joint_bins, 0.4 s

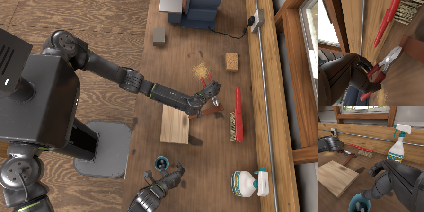R joints 68 63 -89 111 -111 25 -123, 505 -140 143, -10 61 -79, 99 16 0, 46, tips 12 10 104, 20 68 105, 5 68 105, -8 34 56, -18 33 50. L joints 43 0 -23 48 -52 -68 47, 687 263 69, 8 67 -74, -87 -31 -38, 43, tips 14 -11 104, 18 -66 106, 4 -66 104, -10 -59 102, -23 -61 92. Torso joints 816. Camera 458 -198 1020, -3 34 -94, 100 9 0

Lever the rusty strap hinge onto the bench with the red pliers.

128 128 128 128 129 128 127 148 128 128 128 128 128 128 128 128 128 128 128 128 128 128 128 93 135 134 192 139 112 107 88 128 128 128 128 128 128 128 128 128 128 128 128 128 128 128 128
